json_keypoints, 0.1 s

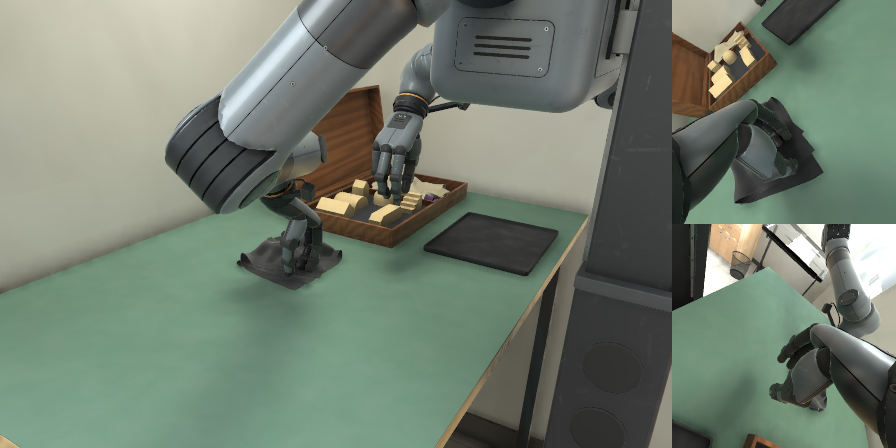R 290 -177 929, -1 0 -100, 2 100 0, 34, tips 17 21 124, 26 72 125, 6 72 124, -13 40 67. L 405 -27 802, 0 17 -99, 2 99 17, 30, tips 17 -24 123, 26 -70 125, 6 -70 125, -13 -40 67. Base. Camera -129 745 1224, 48 -81 -34, -85 -52 4
{"right": {"points": [292.1, -177.1, 1049.4, 290.0, -204.4, 929.5, 291.0, -149.9, 929.4], "thumb": [16.9, 21.3, 123.6], "index": [25.8, 72.2, 124.8], "middle": [5.6, 72.4, 124.1], "ring": [-13.1, 40.3, 66.5]}, "left": {"points": [405.3, -46.9, 919.9, 405.5, -2.2, 805.8, 404.3, -51.4, 797.5], "thumb": [16.8, -23.6, 123.4], "index": [25.6, -70.3, 124.6], "middle": [5.6, -69.8, 124.6], "ring": [-13.1, -40.2, 66.7]}, "base": [0.0, 0.0, 0.000]}

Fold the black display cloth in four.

{"right": {"points": [292.5, -176.8, 1049.4, 290.3, -204.4, 929.5, 291.4, -149.5, 929.4], "thumb": [16.9, 20.5, 123.9], "index": [25.6, 72.2, 124.8], "ring": [-13.3, 40.2, 66.6]}, "left": {"points": [406.3, -40.7, 918.3, 406.3, 4.4, 804.3, 405.2, -44.5, 795.8], "thumb": [16.8, -23.3, 123.6], "index": [25.4, -70.0, 124.7], "middle": [5.6, -70.9, 124.6], "ring": [-13.2, -40.3, 66.7]}}
